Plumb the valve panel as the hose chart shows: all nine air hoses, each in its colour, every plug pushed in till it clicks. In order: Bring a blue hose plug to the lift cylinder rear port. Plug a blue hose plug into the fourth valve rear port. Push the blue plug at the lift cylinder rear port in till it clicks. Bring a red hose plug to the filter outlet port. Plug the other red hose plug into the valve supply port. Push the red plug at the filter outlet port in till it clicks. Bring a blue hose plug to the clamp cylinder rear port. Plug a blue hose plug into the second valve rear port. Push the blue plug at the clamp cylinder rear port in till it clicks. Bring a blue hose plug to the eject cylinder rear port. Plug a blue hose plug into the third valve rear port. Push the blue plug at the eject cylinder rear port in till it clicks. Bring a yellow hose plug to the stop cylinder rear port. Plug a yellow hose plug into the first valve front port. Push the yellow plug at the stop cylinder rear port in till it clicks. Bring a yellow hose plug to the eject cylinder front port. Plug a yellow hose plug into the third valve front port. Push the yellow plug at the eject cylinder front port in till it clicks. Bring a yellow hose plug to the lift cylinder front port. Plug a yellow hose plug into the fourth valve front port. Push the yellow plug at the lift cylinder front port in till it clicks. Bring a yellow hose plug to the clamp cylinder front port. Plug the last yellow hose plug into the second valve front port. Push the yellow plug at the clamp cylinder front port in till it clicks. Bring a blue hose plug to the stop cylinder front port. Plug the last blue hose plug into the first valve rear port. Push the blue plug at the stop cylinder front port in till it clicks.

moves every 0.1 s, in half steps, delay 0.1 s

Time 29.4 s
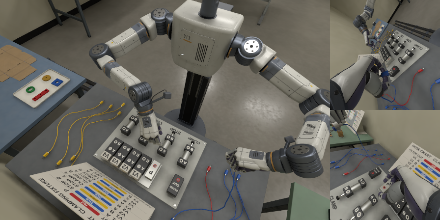C555 R500671331534594499499500400020t515522624i515571626m506544574r490540566l479539560e431635419 L568658294476595479582509444001t519463605i518440607m506454563r489457556l478458551e653628345

L455426458470504519500t500490496i502511494
L439430470473504518500t501491496i502510494
L425434479471504517500
L419436486473504518500e465496475
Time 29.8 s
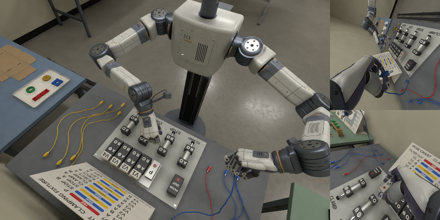C555 R500671331534594500499500400020t515522624i515571626m506544574r490540566l479539560e431635419 L558642285463585462579508440001t519463605i518440607m506454563r489457556l478458551e647628341

L418436489473504518500t500490496i502511494
L426434491475502516500
L439426495480502515500
L456418495485502511500t501491496
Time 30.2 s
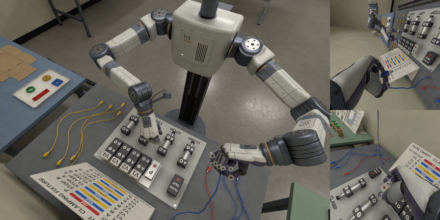C555 R500671331534594500499500400020t515522624i515571626m506544574r490540566l479539560e431636419 L541628282453572449577505437001t519463606i518440606m506454563r489457556l478458551e639628335

L476406496490504506500
L488400499495504505500
L498398501497504503500
L499400504498506501500e465452483
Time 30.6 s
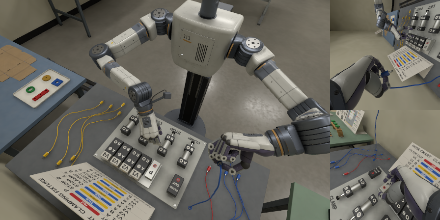C555 R500671331534594500499500400020t515522624i515571626m506544574r490540566l479539560e431636419 L536609282448566446575505434001t519464606i518440606m506454563r489457556l478458551e631623331

L499406512498510501500e469452486
L498420524498514501500e473460491
L496440538498516501500
L493454550496518501500
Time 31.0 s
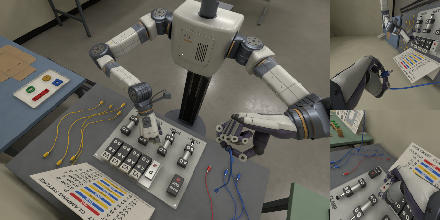C555 R500671331534594500499500400020t515522624i515571626m506544574r490540566l479539560e431635420 L536591285443565449570505428001t519464606i518440606m506454563r489457556l478458551e624614328

L493464558495518503500
L494468564495520503500
L493472568497522503500
L491470568497522503500
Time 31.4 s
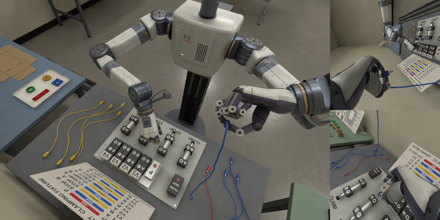C555 R500671331534594500499500400020t515522624i515571626m506544574r490540566l479539560e431635420 L534583298436562455560503420001t519464606i518440606m506454563r489457556l478458551e623612327

L490472565497522503500
L491472566495522503500i502510494e490488498
L491472566495520503500e490484498
L492472564496518501500e488486497
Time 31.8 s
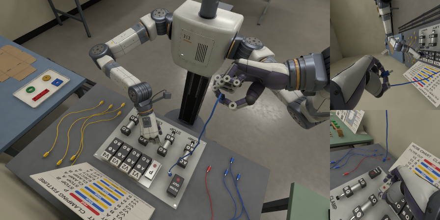C555 R500671331534594500499500400020t515522624i515571626m506544574r490540566l479539560e431635420 L532578312428559463547502412001t519464606i518440606m506454563r489457556l478458551e621611327

L495482542498512501500e488492497
Le494498499
L500502498502502500500
hold
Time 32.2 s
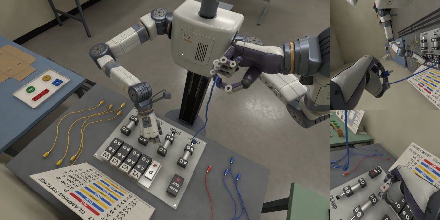C555 R500671331534594499499500400020t515522624i515571626m506544574r490540566l479539560e431635420 L531574319426558467540500409001t519464606i518440606m506454563r489457556l478458551e619609326

hold
L497492520500506500500
L495484538498512501500
L495482538498512501500
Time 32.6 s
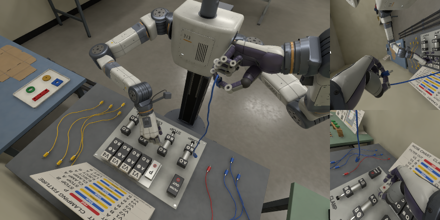C555 R500671331534594500499500400020t515522624i515571626m506544574r490540566l479539560e431635420 L531574321424558470537501407001t519464606i518440606m506454563r489457556l478458551e619609326

L496488526498508501500
hold
hold
hold
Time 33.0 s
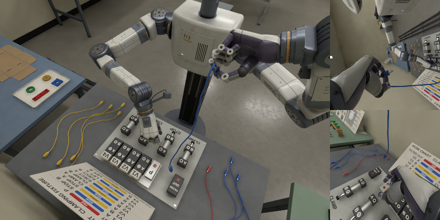C555 R500671331534594499499500400020t515522624i515571626m506544574r490540566l479539560e431635420 L530571326423557473533500406001t519464606i518440606m506454563r489457556l478458551e617608326

L500500500
hold
hold
hold
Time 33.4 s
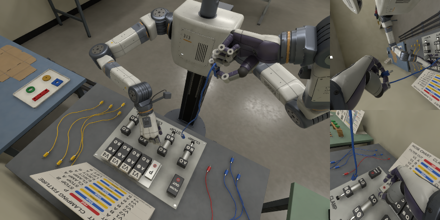C555 R500671331534594499499500400020t515522624i515571626m506544574r490540566l479539560e431635420 L530571326423557473533500406001t519464606i518440606m506454563r489457556l478458551e617608326

hold
R507502498501504496500
R514502495502508490500
R525504492502516484500
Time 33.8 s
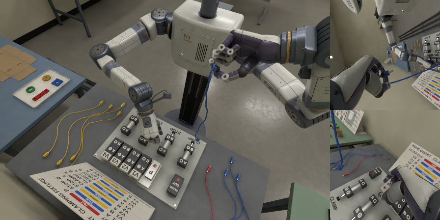C555 R501671330536593499497500400020t515522624i515571626m506544574r490540566l479539560e431636419 L530571326423557473533500406001t519464606i518440606m506454563r489457556l478458551e617608326

R534506490502522478500
R540508489502524476500e515524489
R540508488504524476500
R538508487504524476500
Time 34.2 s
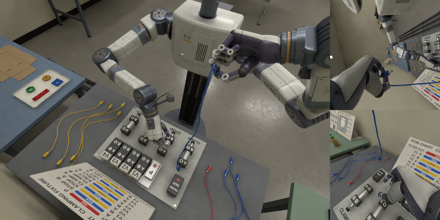C555 R508672328549587495483504402020t515522624i515571626m506544574r490540566l479539560e434640418 L530572326423557473533500406001t519464606i518440606m506454563r489457556l478458551e617608326

R538508489504522476500
R529506493501518480500
R522504495502514486500
R511502497
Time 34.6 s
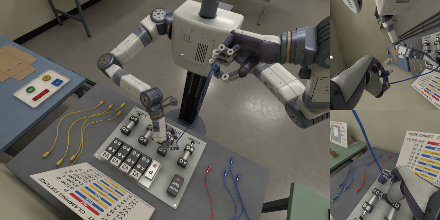C555 R516673326561579489470510405020t515522624i515571626m506544574r490540566l479539560e438646416 L530571326423557473533500406001t519464606i518440606m506454563r489457556l478458551e616608326

hold
hold
hold
hold
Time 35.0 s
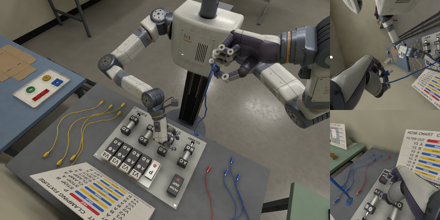C555 R517673326561578488468510406020t515522624i515571626m506544574r490540566l479539560e439647415 L530572326423557473533500406001t519464606i518440606m506454563r489457556l478458551e616608326

hold
hold
hold
hold
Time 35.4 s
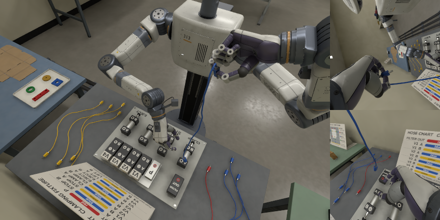C555 R517673326561578488468510406020t515522624i515571626m506544574r490540566l479539560e439647415 L530572326423557473533500406001t519464606i518440606m506454563r489457556l478458551e616608326

hold
hold
hold
hold
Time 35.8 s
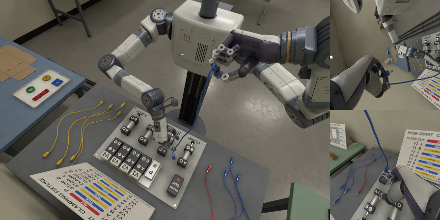C555 R517673326561578488468510406020t515522624i515571626m506544574r490540566l479539560e439647415 L530572326423557473533500406001t519464606i518440606m506454563r489457556l478458551e616608326

hold
hold
hold
hold
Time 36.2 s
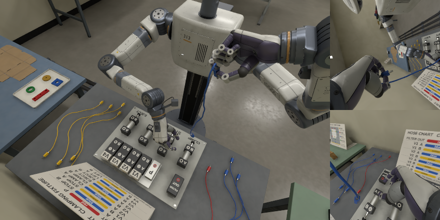C555 R517673326561578488468510406020t515522624i515571626m506544574r490540566l479539560e439647415 L530572326423557473533500406001t519464606i518440606m506454563r489457556l478458551e616608326

hold
hold
hold
hold
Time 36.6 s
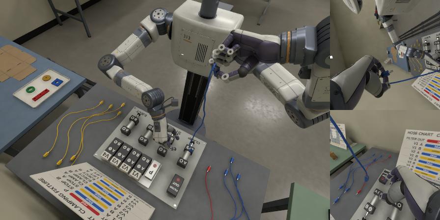C555 R517673326561578488468510406020t515522624i515571626m506544574r490540566l479539560e439647415 L530572326423557473533500406001t519464606i518440606m506454563r489457556l478458551e616608326

hold
hold
hold
hold
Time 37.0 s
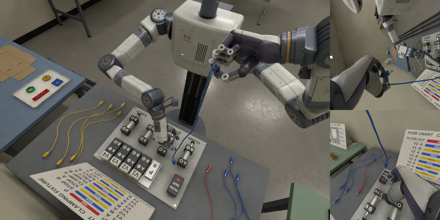C555 R517673326561578488468510406020t515522624i515571626m506544574r490540566l479539560e439647415 L530572326423557473533500406001t519464606i518440606m506454563r489457556l478458551e616608326

hold
hold
hold
hold
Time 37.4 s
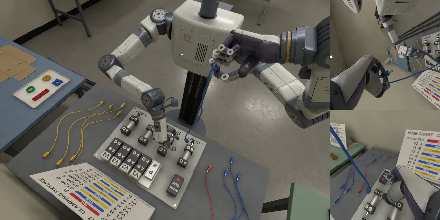C555 R517673326561578488468510406020t515522624i515571626m506544574r490540566l479539560e439647415 L530572326423557473533500406001t519464606i518440606m506454563r489457556l478458551e616608326

hold
hold
hold
hold
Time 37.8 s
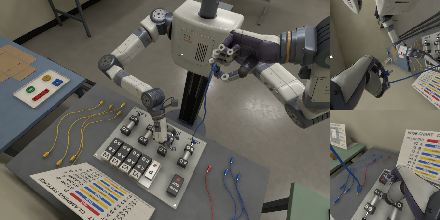C555 R517673326561578488468510406020t515522624i515571626m506544574r490540566l479539560e439647415 L530572326423557473533500406001t519464606i518440606m506454563r489457556l478458551e616608326

hold
hold
hold
hold
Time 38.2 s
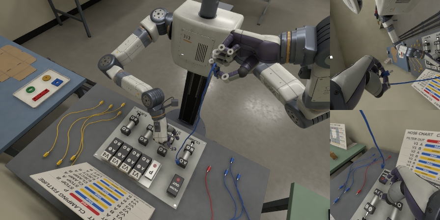C555 R517673326561578488468510406020t515522624i515571626m506544574r490540566l479539560e439647415 L530572326423557473533500406001t519464606i518440606m506454563r489457556l478458551e616608326

hold
hold
hold
hold
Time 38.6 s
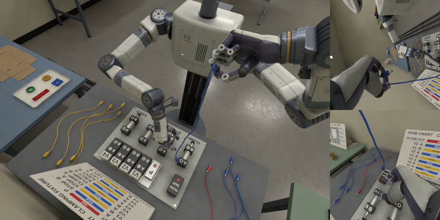C555 R517673326561578488468510406020t515522624i515571626m506544574r490540566l479539560e439647415 L530572326423557473533500406001t519464606i518440606m506454563r489457556l478458551e616608326

Lt499492497i502511494
hold
hold
Lt500491496
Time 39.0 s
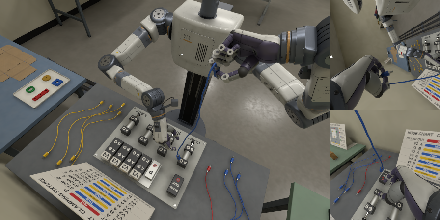C555 R517673326561578488468510406020t515522624i515571626m506544574r490540566l479539560e439647415 L530572326423557473533500406002t518464606i518440606m506454563r489457556l478458551e616608326

hold
hold
hold
hold
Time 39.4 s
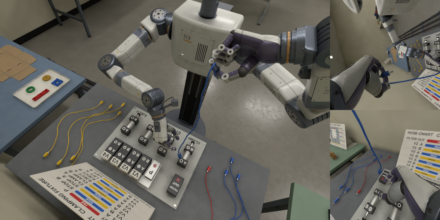C555 R517673326561578488468510406020t515522624i515571626m506544574r490540566l479539560e439647415 L530572326423557473533500406002t518464606i518440606m506454563r489457556l478458551e616608326

hold
hold
hold
hold
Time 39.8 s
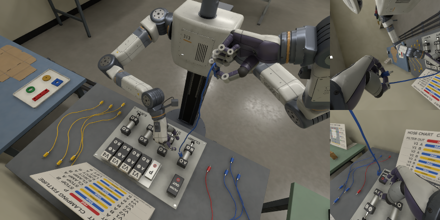C555 R517673326561578488468510406020t515522624i515571626m506544574r490540566l479539560e439647415 L530572326423557473533500406002t518464606i518440606m506454563r489457556l478458551e616608326

hold
hold
hold
hold
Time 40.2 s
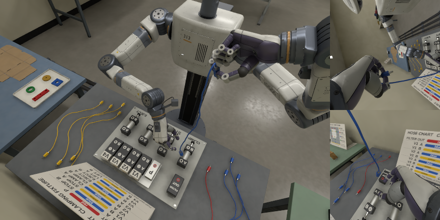C555 R517673326561578488468510406020t515522624i515571626m506544574r490540566l479539560e439647415 L530572326423557473533500406002t518464606i518440606m506454563r489457556l478458551e616608326

Lt501490495i502510494
hold
hold
hold
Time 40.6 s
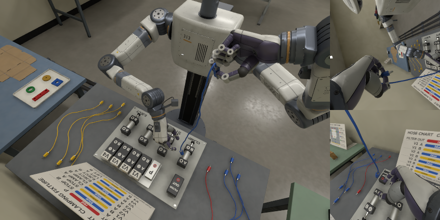C555 R517673326561578488468510406020t515522624i515571626m506544574r490540566l479539560e439647415 L530572326423557473533500406002t518464606i518440606m506454563r489457556l478458551e616608326

hold
hold
hold
hold
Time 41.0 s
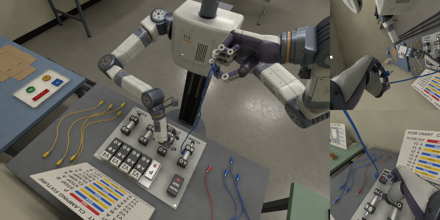C555 R517673326561578488468510406020t515522624i515571626m506544574r490540566l479539560e439647415 L530572326423557473533500406002t518464606i518440606m506454563r489457556l478458551e616608326

hold
hold
hold
hold
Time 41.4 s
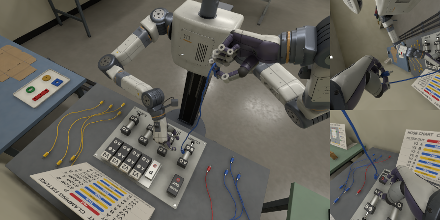C555 R517673326561578488468510406020t515522624i515571626m506544574r490540566l479539560e439647415 L530572326423557473533500406002t518464606i518440606m506454563r489457556l478458551e616608326

R498500493496496501500
R496500484494490500500
R490500475489484503500
R488498466484478504500
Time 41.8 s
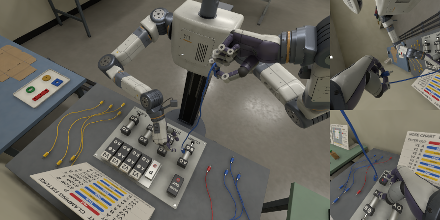C555 R516673324562578488472508404020t515522624i515571626m506544574r490540566l479539560e439647415 L530571326423557473533500406002t518464606i518440606m506454563r489457556l478458551e616608326

R489498470487480503500
R493498478489486501500
R497500489
hold
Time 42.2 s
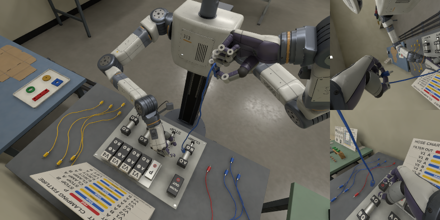C555 R514673318561578489484498401020t515522624i515571626m506544574r490540566l479539560e439646414 L530572326423557473533500406002t518464606i518440606m506454563r489457556l478458551e617608326

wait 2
R498500500
hold
R502498500
R508498500
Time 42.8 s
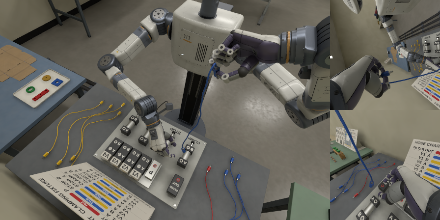C555 R514673318561578489484498401020t515522624i515571626m506544574r490540566l479539560e439646414 L530572326423557473533500406002t518464606i518440606m506454563r489457556l478458551e616608326

R516496500
R523494500502500500500
R529492499
R533490498502498500500e513492481
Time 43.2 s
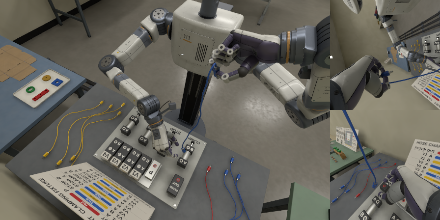C555 R517672318561578489484499401020t515522624i515571626m506544574r490540566l479539560e440646413 L530572326423557473533500406002t518464606i518440606m506454563r489457556l478458551e616608326

R532490498e513490481
R523492498
R515496500
hold
